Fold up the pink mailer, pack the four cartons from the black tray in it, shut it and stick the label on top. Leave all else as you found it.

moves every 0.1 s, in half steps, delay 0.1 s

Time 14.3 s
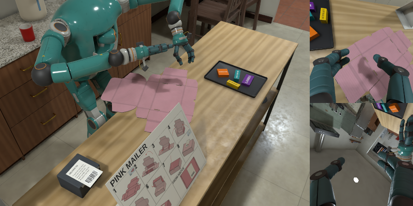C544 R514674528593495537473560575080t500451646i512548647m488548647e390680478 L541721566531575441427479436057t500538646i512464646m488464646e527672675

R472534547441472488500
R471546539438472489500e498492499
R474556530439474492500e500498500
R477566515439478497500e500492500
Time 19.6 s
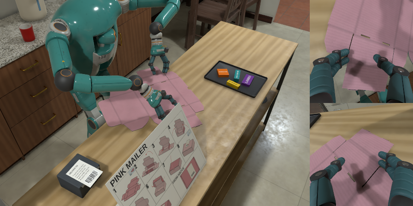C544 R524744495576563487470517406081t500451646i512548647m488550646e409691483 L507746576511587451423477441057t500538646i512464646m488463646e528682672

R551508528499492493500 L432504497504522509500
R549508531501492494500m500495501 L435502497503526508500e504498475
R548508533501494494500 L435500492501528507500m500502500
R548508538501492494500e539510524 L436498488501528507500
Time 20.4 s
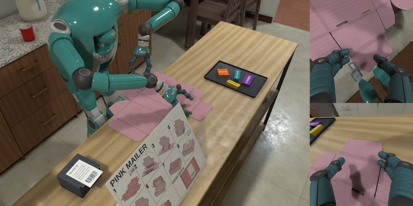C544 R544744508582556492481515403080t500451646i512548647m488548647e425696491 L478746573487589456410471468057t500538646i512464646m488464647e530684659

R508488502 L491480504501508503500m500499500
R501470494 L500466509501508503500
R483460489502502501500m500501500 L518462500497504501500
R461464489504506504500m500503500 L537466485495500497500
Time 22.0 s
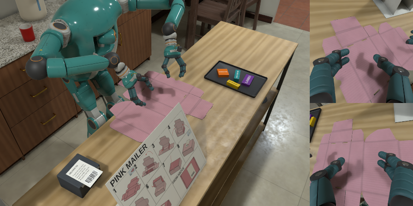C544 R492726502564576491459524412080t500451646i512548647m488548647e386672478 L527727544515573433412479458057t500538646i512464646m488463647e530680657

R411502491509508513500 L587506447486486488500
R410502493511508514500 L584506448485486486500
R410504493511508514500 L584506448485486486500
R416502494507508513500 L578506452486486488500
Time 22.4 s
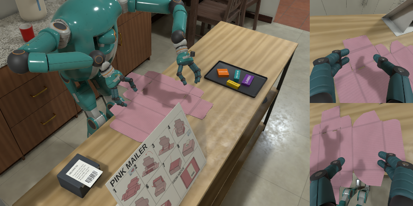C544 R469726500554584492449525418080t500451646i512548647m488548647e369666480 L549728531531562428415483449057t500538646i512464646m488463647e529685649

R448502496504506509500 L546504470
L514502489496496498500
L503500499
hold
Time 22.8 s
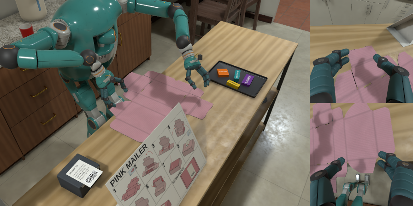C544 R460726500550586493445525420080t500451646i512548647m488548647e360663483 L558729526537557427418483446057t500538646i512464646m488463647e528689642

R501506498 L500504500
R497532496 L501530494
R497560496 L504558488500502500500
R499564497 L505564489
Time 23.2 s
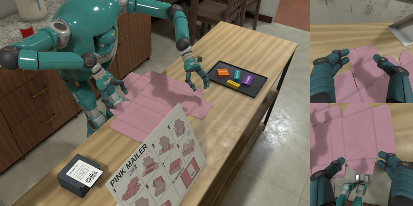C544 R460729499550586493445525420080t500451646i512548647m488548647e360664482 L558731525537557426418484446057t500538646i512464646m488463647e528690642

R498552499 L504550491
R496538498 L500538496e496516491
R498528499 L500528500e496510496
R500522500 L500522500
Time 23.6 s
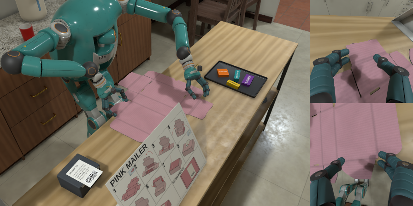C544 R459742499550586493445525420080t500451646i512548647m488548647e362668481 L559744523536557426417484447057t500538646i512464646m488463647e527697639

R500520500 L500522500
R499514502 L500516500
R499510502m500501500 L500508500500500500500
hold
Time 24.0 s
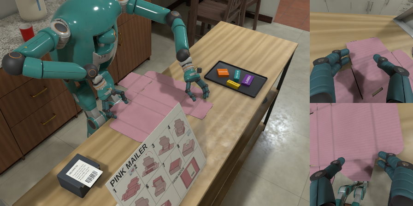C544 R460744499550586492445524420080t500451646i512548647m488547646e363670480 L559746523537556426417484447057t500538646i512464646m488463647e526699639

hold
R504508504m500502501 L493506501
R509506504m500503501 L485506504
R513506502503498499500 L481506511503500504500
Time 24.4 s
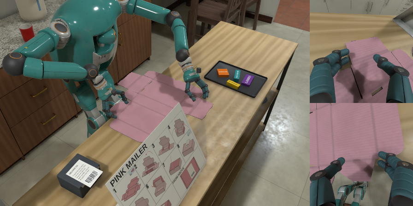C544 R460744499549587492445523420080t500451646i512548647m488547646e363670480 L558746523537556426417485447057t500538646i512464646m488463647e526699639

R514506498502498496500e510500498 L482506522
R517506493501498494500 L484506541505498507500
R521506488499498493500 L485504557506496510500
R522508487498498495500 L485504566508496511500
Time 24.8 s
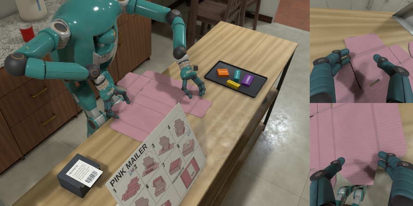C544 R463744498551586491446523419080t500451646i512548647m488548646e365670480 L554746530536559428418484446057t500538646i512464646m488464647e527699644

R523508489498498495500 L483504570508496511500
R525508490498498495500m500501502 L480504571508494511500m500498500
R529508487499498493500 L478504567510494512500e505476554
R536508478498498490500 L475506564510496512500m500497500e503474548
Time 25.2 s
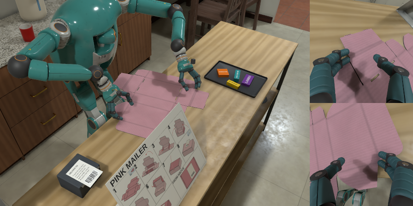C544 R467744496553584489448522418080t500451646i512548647m488548646e368672479 L550746545534565432421481442056t500538646i512464646m488465646e528696656

R544508466495498488500 L470506561510496512500
R551510461493498487500 L463506560510498512500
R556510459491498487500 L458506557510498512500
R560510465491496487500m500504501 L455506554510498512500m500497501
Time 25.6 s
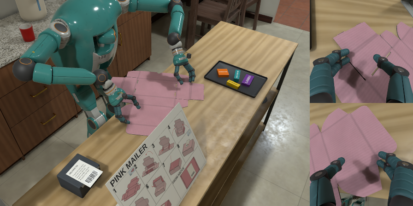C544 R476744490558580486450522416079t500451646i512548647m488546647e373675478 L544746556532571436423480440057t500538646i512464646m488464646e528691666

R562510470493496487500m500505500e538520496 L455506549510498512500
R566510479495494488500m500505500 L461506547510498512500m500497501
R571510488496494489500m500505500 L468508547507498513500
R572510494496494489500m500504500 L472508542507498513500e493480528
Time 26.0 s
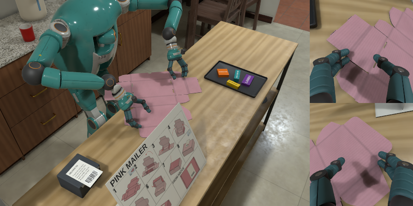C544 R491744484566573482454519413080t500451646i512548647m488548647e381679477 L534746568527577442425478437057t500538646i512464646m488464647e528688674

R572510498496492489500 L472508542508498511500m500496500
R574510503496492489500 L471508539508498511500
R572510507498492490500m500499501 L470508539510498512500
R572510512498492490500m500497501 L469508536510498512500m500495501
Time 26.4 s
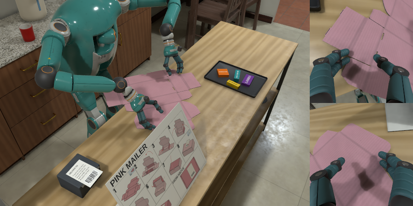C544 R506744484571568482460518410082t500451646i512548647m488553646e392684478 L527746577522581446428477435056t500538646i512464646m488464646e526684680

R573510514498492490500m500496501 L468506533508498511500
R572512518498490490500m500495501 L466506532508498511500m500494501
R570510521497490492500m500494502 L463508529508500511500
R570510526499492493500m500493502e555518520 L462508528506502510500m500495501
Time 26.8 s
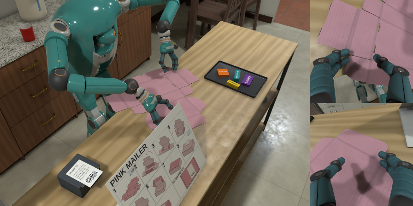C544 R521744486576563484467516407082t500451646i512548647m488553646e403690481 L520746583518585451430476433057t500538646i512464646m488463646e525682683

R571510529500492491500m500493501e555518523 L462508528505504512500
R565510530500492491500m500493501 L461508525505510512500
R560510532499492493500m500493501 L460508522505514512500
R552510530501494494500 L464508518503516513500m500497501
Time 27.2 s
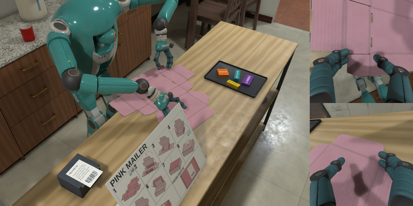C544 R535744492580558486472515405081t500451646i512548647m488550647e415693486 L512746589510588454427475436058t500538646i512464646m488461647e524680686

R540510527503494495500m500494500 L474502512500516509500m500500501
R531510522502494496500m500494500 L481498511501516507500m500503500
R525508517 L485498508499514506500m500504499
R514508512 L491500504
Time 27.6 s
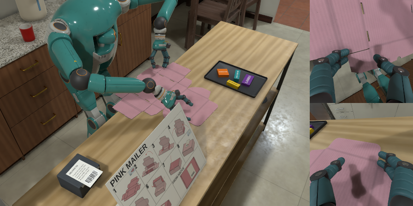C544 R543745497582555488477514404079t500451646i512548647m488546647e422695490 L506746592498589454422470445059t500538646i512464646m488460647e523678689

Rm500497501
Rm500498501 L500500500502502501500m500501500
R503508504503498499500
Rm500499500 L501502498500500500500
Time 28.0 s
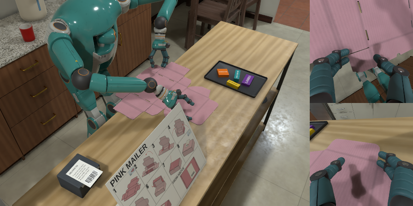C544 R544745498583555488477514404079t500451646i512548647m488546647e424696491 L505746592496589454421469447057t500538646i512464646m488462647e522678690

Rm500499500
Rm500501500
hold
hold
Le501492498
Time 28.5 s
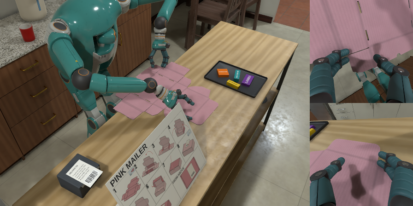C544 R544745498583555489477514404079t500451646i512548647m488546646e424696491 L505746592497589454421469447057t500538646i512464646m488463647e522678690

Rm500501501 L503502499
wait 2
Rm500501500
Rm500502500
R499508502 L498502499
R498508504 L496500500
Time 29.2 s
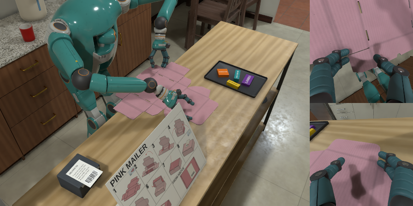C544 R544745498583555489477514404080t500451646i512548647m488547646e424696491 L505746592497589454421469447057t500538646i512464646m488463647e522677690

R497508505 L493500501500498500500
R495508506 L492500503
R494504504 L496498504
R496498500 L501492503
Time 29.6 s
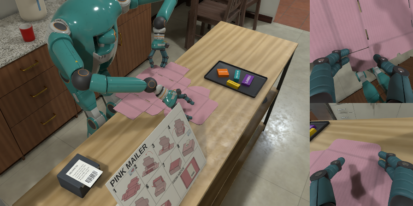C544 R544745499583555489478514404081t500451646i512548647m488549647e423696491 L504746592497589454421469446057t500538646i512464646m488463647e522677690

R498484495 L504478502499504502500
R501464489503502499500 L507464504501506503500
R502440487m500499500e497458492 L509444504501504503500
R502422492500502500500e497444492 L504424504
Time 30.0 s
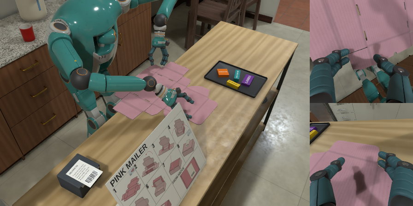C544 R544741498583555489477516404081t500451646i512548647m488549647e423694490 L505742593495589454421469448057t500538646i512464646m488463647e521674691

R500408496 L502410501
R500404500 L500406500
R500426500 L500426500
R501466503 L500466500
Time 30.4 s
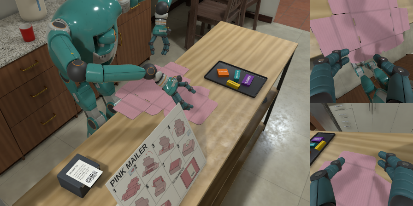C544 R544724497583555488476515404080t500451646i512548647m488548647e422681488 L505725593494589454420468448057t500538646i512464646m488463647e518666694

R500494500
hold
hold
hold
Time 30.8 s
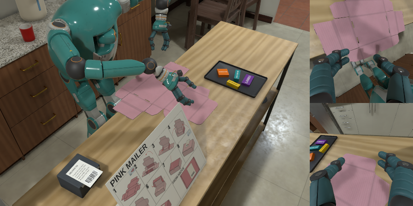C544 R544717497583555488476515404080t500451646i512548647m488548647e422679488 L505718593494589454420468449057t500538646i512464646m488463647e518664694

hold
R502502501e500520500
Re500542500
Re499552502
Re500554504
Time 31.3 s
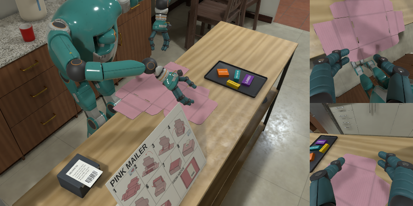C544 R544717497583555488476515404080t500451646i512548647m488548647e422683488 L505718593494589454420468449057t500538646i512464646m488463647e518664694

Re503554508
Re504556511
R502500501e506554514 L500500500
Re506554519
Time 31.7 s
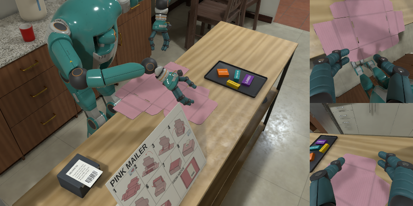C544 R544717497583555488476516404080t500451646i512548647m488548647e422695489 L505718593494589454420468449057t500538646i512464646m488463647e518664694

Re509554522
Re510552525
Re513552529
R501500503e513550531
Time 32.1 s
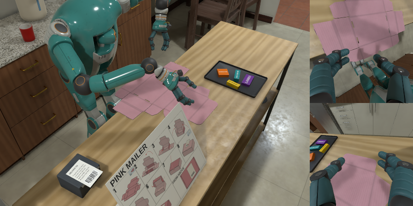C544 R544717497583555489476516404080t500451646i512548647m488548647e424707494 L505718593494589454420468449057t500538646i512464646m488463647e518664694

Re510536525
R500500500
hold
hold
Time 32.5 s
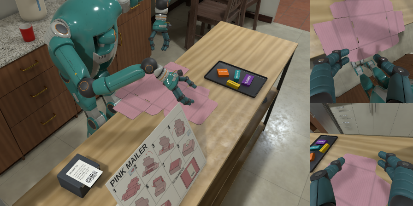C544 R544717497583555488476516404080t500451646i512548647m488548647e426714499 L505718593494589454420468449057t500538646i512464646m488463647e518664694

hold
R483494498523510494500 L494506495504498497500
R464488496546520487500 L490512488510494494500
R459488493554524487500 L489514486513492493500
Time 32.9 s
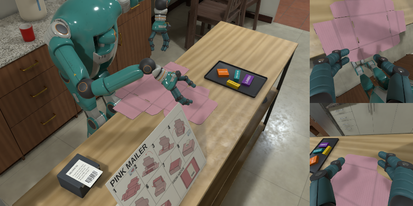C544 R541716497584554491472528408080t500451646i512548647m488548647e424715499 L504719593496590456421470447057t500538646i512464646m488463647e519664693

R462488492553524488500e472540506 L488514487511492492500
R462490495555522489500 L490514488510492494500
R464490496555522489500 L490514488510492494500
R465492494555522489500 L490514488511492492500
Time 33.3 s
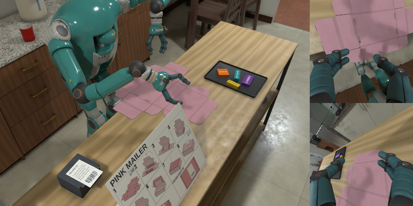C544 R532713495587548497462565434080t500451646i512548647m488548647e418724499 L502722590503593463423479440057t500538646i512464646m488463647e524666683

R467494495555520492500 L488514487511492492500
R469496496557518493500 L489514486508490493500e512496450
R469496496557518493500 L490514488508490493500e508496448
R469498496556518495500e490534524 L490514488511492492500
